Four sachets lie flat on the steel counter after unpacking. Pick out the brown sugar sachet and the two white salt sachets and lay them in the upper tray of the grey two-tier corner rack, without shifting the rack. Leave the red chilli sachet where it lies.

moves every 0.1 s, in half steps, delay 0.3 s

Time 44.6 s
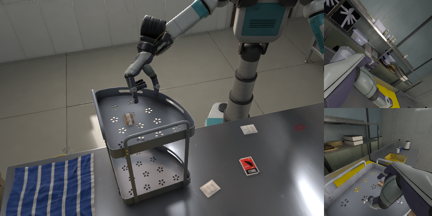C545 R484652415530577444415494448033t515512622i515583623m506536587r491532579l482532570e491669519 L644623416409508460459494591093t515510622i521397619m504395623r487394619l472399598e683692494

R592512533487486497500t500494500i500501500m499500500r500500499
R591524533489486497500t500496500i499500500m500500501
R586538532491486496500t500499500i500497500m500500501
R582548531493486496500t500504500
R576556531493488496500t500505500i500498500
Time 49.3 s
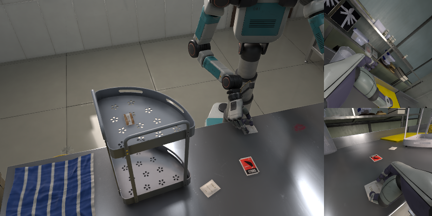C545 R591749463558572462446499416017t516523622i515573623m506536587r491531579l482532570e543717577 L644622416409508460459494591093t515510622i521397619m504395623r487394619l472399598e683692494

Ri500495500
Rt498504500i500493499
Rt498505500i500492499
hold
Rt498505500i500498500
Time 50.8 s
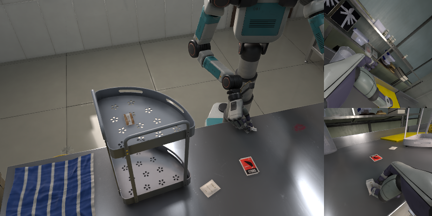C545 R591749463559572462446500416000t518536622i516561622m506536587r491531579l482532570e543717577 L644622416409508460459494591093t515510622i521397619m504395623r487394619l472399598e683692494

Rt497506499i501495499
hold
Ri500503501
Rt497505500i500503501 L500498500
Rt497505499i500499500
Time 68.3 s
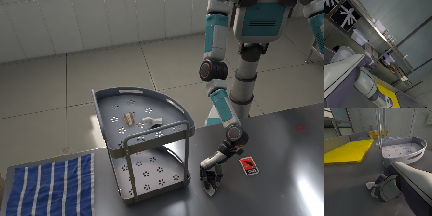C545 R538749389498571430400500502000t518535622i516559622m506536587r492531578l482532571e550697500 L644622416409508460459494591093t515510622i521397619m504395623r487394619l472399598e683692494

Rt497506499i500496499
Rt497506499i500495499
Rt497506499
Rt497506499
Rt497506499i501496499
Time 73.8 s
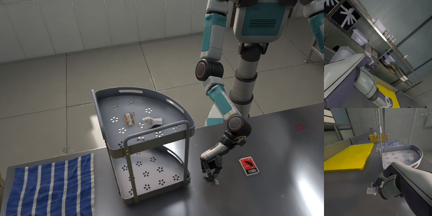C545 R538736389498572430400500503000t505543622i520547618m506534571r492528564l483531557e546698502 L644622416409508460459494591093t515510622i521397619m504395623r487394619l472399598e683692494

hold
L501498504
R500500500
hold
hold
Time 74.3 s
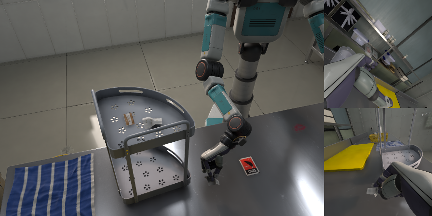C545 R538735389498572430400500503000t504541622i519547618m506534571r492528564l483531557e546698502 L644622416409508459459494591093t515510622i521397619m504395623r487394619l472399598e683692495

R499498502
L498498500
hold
R502498500 L500500502
L503500503
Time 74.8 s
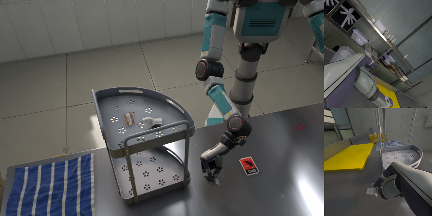C545 R538736389498572430400500503000t504541622i519547618m506534571r492528564l483531557e546698502 L644622416409508460459494591093t515510622i521397619m504395623r487394619l472399598e683692495

hold
hold
hold
hold
hold
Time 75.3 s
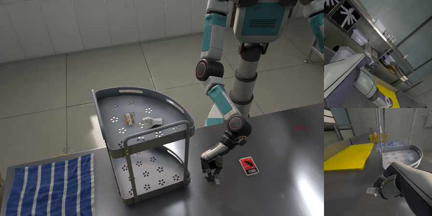C545 R538736389498572430400500503000t505541622i518547618m506534571r492528564l483531557e546698501 L644622416409508460459494591093t515510622i521397619m504395623r487394619l472399598e683692495

hold
hold
hold
hold
hold
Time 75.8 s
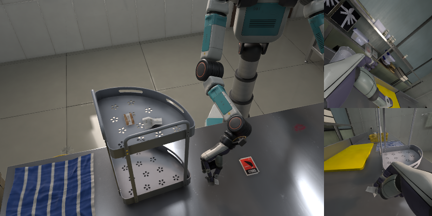C545 R538736389498572430400500503000t505540623i518548619m506534571r492528564l483531557e546698501 L644622416409508460459494591093t515510622i521397619m504395623r487394619l472399598e683692495

hold
hold
R500488502
R501474506499496504500
R504454507496492509500 L500498500
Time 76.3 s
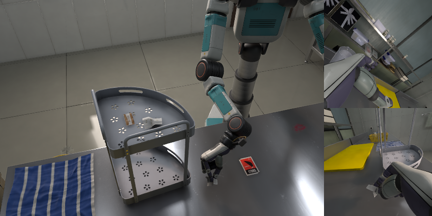C545 R538736389498572430400500503000t504541622i518548619m506534572r492528564l483531557e546698501 L644623415409508460459494591093t515510622i521397619m504395623r487394619l472399598e683692495

R510436508495490512500 L501500498
R515418513495486514500
R515404519494484516500e465502515
R514400523492484516500t513522492i502489495e460498512
R512402526493486514500t513525490i502486493e464496511
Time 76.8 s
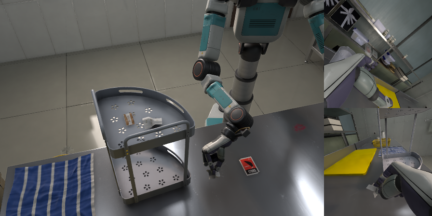C545 R540724391497570428400493496000t504541622i518548619m506534572r492528564l483531557e543699504 L644622415409508460459494591093t515510622i521397619m504395623r487394619l472399598e683692494

R511402526493486512500t513528489i503484492e466494506
R507400527493486512500t514530487i504481490e466490504
R502400526495486512500t514533484i504479488e467484500
R496398526496488509500t515535482i505477486e468478494
R487400524498488507500t515532485i504480489e467474492
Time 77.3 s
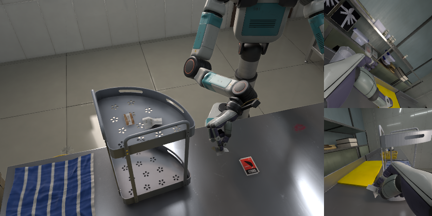C545 R543696397499564423404478483000t504542622i519547618m506534572r492528564l483531557e533699507 L644623416409508460459494591093t515510622i521397619m504395623r487394619l472399598e683692494

R479402522497488505500t514522492i502489495l501500500e465470490
R467406518499490504500t513519494i501492496e462466489
R454412513500492502500i501494497e460462489
R440420508502492500500e457460494
R427430504504494499500t513519494l500500501e456460498
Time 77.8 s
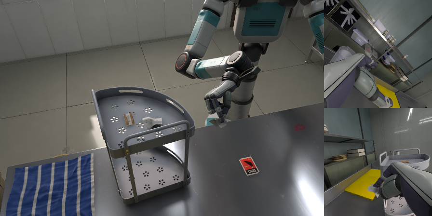C545 R540668404503562422408471473000t503543621i519544617m506534571r492528564l483531556e524692506 L644622416409508460459494591093t515510622i521397619m504395623r487394619l472399598e683692494

R415446496503496497500e455462503
R409460489505496497500
R404474486507496494500
R400486479508498492500 L500498500
R399502473510500491500 L498500499
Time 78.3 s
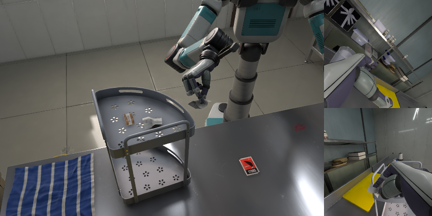C545 R521650404509564424410473466000t503543621i519544617m506534571r492528564l483531556e512682504 L644623416409508459459494591093t515510622i521397619m504395623r487394619l472399598e683692495

R399512473510502491500t514520493i501493497e475468500
R403522474512502491500t514523491i501491495
R407530471514502490500t514526490i502488494
R416538469514502490500t515529488i503486492
R429546472512502491500t515532485i503483490
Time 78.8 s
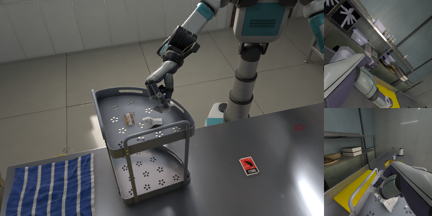C545 R491650397516571432408485463000t503543621i519544617m506534571r492528564l483531557e503671504 L644622416409508460459494591093t515510622i521397619m504395623r487394619l472399598e683692494

R445548476512504491500t516534483i504481488
R459548483511504493500
R475542490507502496500
R486536493506502499500t516531486i503485491
R493526498t514523492i501493496l501500500 L500498500
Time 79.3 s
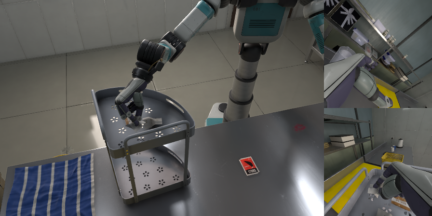C545 R473661391521577440407497464000t503543621i519543617m506534571r492528564l483531557e503665500 L644622416409508460459494591093t515510622i521397619m504395623r487394619l472399598e683692494

R498520500t514519494i501497498
R500514502500500500500
R500514500t513520494i500497499m501499499l500500501
R500514498t511509498i498504502m501499501r499501502l500500502
Rt508489501i496519506m500500509r499501506l500501509
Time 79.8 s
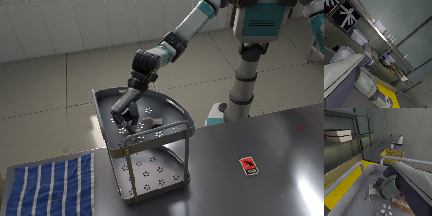C545 R470668389522578442407499464000t503543621i520540615m506534571r492528564l483531556e505664499 L644622416409508460459494591093t515510622i521397619m504395623r487394619l472399598e683692494

Rt509479501i495531506m500502513r499502512l499501512
Rt509475502i496531506m500502514
Rt508472501i494533502r500502506l500501506
Rt506478499i496516499m500501504r500501503l500501504
Rt505483499i499504500
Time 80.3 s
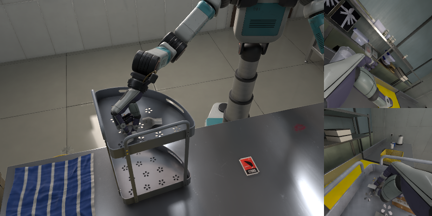C545 R470669389522579442407500464000t511536621i518561622m506534580r492530574l482531565e505664499 L644622416409508460459494591093t515510622i521397619m504395623r487394619l472399598e683692494

Rt502491499i501498500
R498500500t499514499i502483499m500499498r500499497l501500499
R501500498t499529496i503472496m500498496r500499496l502499496
Rt498495501i500502500m500501501r499500500l500500501 L502500501
Rt498488502i499511501r500501502
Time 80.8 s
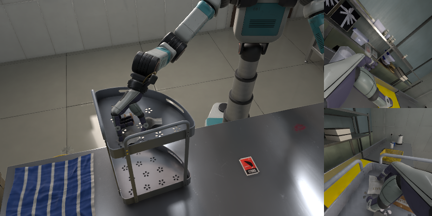C545 R470670390522579442407500464033t518509620i515579623m506536586r492531578l482532570e505665500 L643622416409508460459494591093t515510622i521397619m504395623r487394619l472399598e683692494

Rt498487502r500501502
Rm500500501
Rt499502500
Rt499504500
hold
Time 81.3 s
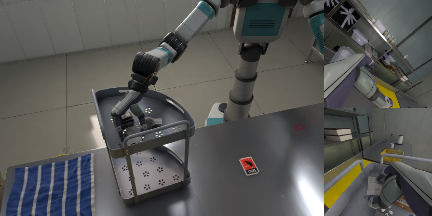C545 R470670389522579442407500464028t516513622i515575623m506537587r491531578l482532570e505665499 L644622416409508459459494591093t515510622i521397619m504395623r487394619l472399598e683692494

Rt500507499i500490499m500500499r500500499l501500500
R499500502t500503500i500501500m500500499
Ri500502500m499500500
Rt499500501i500506500m500500501
Ri500505500l500501501 L500498502
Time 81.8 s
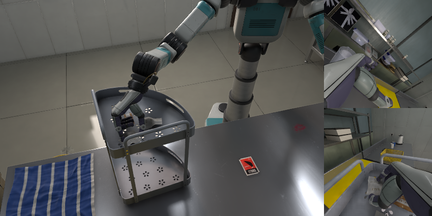C545 R470670389522579442407500464020t516519621i515572623m506536586r491532578l482532570e505665499 L644622415409508460459494591093t515510622i521397619m504395623r487394619l472399598e683692494

R500500500i500502500
R498500500t499499500 L498500499
R496502501t498499500i499499500
R496502499
hold
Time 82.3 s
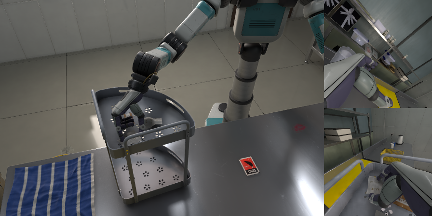C545 R470670389522579442407500464023t516519622i516578623m506536587r491532578l482532571e505665499 L644622416409508460459494591093t515510622i521397619m504395623r487394619l472399598e683692495

hold
hold
R502496500498500500500t497500499i500501500
R500490502496502499500t497498499i500503500
R501474506492504500500t499498499
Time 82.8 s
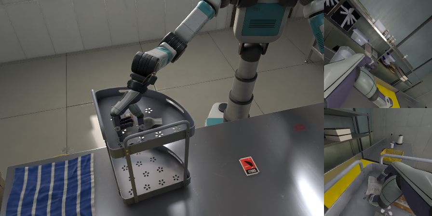C545 R470670389522579442407500464025t516517622i515577623m506536587r491532578l482532571e505665499 L644622416409508460459494591093t515510622i521397619m504395623r487394619l472399598e683692494

R501456512489504498500t501498500 L500498500
R497440521485506498500
R491432531481508497500e477502524
R483428541483510496500t501500500
R472428546485510498500
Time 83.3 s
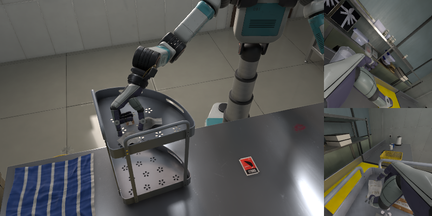C545 R470663391521574436406499467028t514515622i515579623m506536587r491532578l482532571e504665500 L644622415409508460459494591093t515510622i521397619m504395623r487394619l472399598e683692494

R465438543489508498500
R455444544495508497500 L502500500
R446448548499508496500
R445456553501508498500
R450466549504506499500
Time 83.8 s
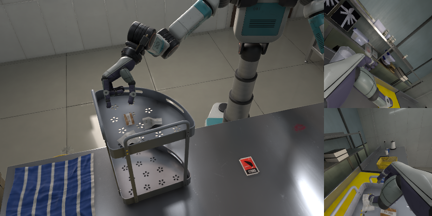C545 R462644402516564425403497476028t515515622i515580623m506536587r491532578l482532571e497665507 L644622415409508460459494591093t515510622i521397619m504395623r487394619l472399598e683692494

R459474543506504499500
R471482532506504499500 L498500500
R482490521
R492496510
hold
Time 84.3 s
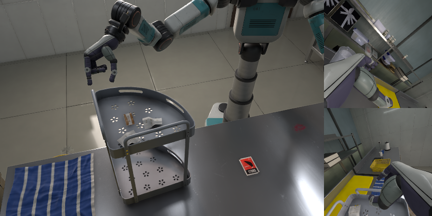C545 R449634414513566426402500482028t515515622i515580623m506536587r491532578l482532571e491658512 L644622416409508460459494591093t515510622i521397619m504395623r487394619l472399598e683692494

hold
hold
R500498500 L502498501
R498500500 L500500498
hold
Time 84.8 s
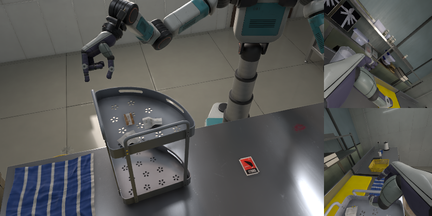C545 R447633416513567427402500483028t515515622i515580623m506536587r491532578l482532571e490657513 L644622416409508459459494591093t515510622i521397619m504395623r487394619l472399598e683692495

hold
L500498502
hold
hold
R502500500
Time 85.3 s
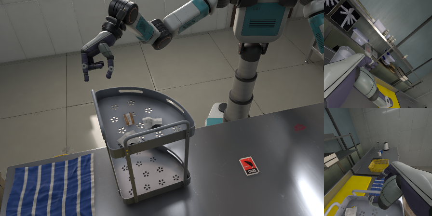C545 R447633416513567427401500483028t515515622i515580623m506536587r491532578l482532571e490657513 L644622416409508460459494591093t515510622i521397619m504395623r487394619l472399598e683692495

hold
hold
R500498500
hold
hold
hold
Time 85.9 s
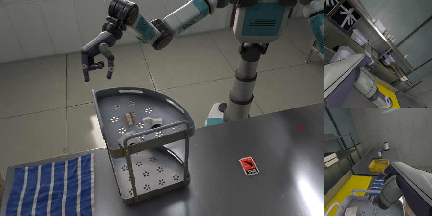C545 R447633416513567427401500483028t515515622i515580623m506536587r491532578l482532571e490657513 L644622416409508460459494591093t515510622i521397619m504395623r487394619l472399598e683692494

hold
R500498502
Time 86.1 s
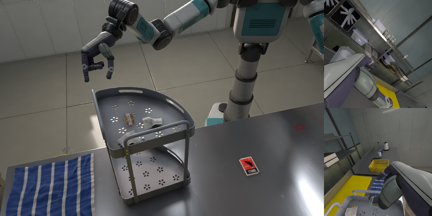C545 R447633416513567427401500483028t515515622i515580623m506536587r491532578l482532571e490657512 L644622415409508460459494591093t515510622i521397619m504395623r487394619l472399598e683692494

R501500498
R501500498
hold
R500498502
hold
hold
R499498504
hold
hold
R500500500
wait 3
L500498502
R500498502
R500500500 L498500499
done
